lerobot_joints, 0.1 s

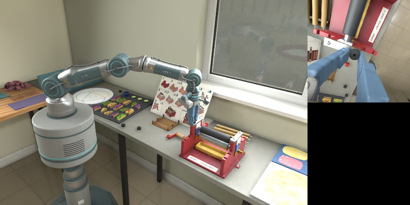R joints 133 64 38 0 77 -155, -494 -556 190, 0 -1 -100, -37 93 0, 25. Torso joints 214. Base. Camera -1338 201 838, 77 -47 -43, -53 -85 0
{"j1.pos": 133.3, "j2.pos": 64.2, "j3.pos": 37.9, "j4.pos": 0.1, "j5.pos": 77.2, "j6.pos": -155.0, "grip.pos": 28, "t1.pos": 214.1, "forward.pos": 0.0, "left.pos": 0.0, "turn_left.pos": 0.0}

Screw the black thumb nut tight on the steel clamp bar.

{"j1.pos": 133.1, "j2.pos": 62.8, "j3.pos": 40.6, "j4.pos": 0.1, "j5.pos": 75.9, "j6.pos": -129.7, "grip.pos": 16, "t1.pos": 214.1, "forward.pos": 0.0, "left.pos": 0.0, "turn_left.pos": 0.0}
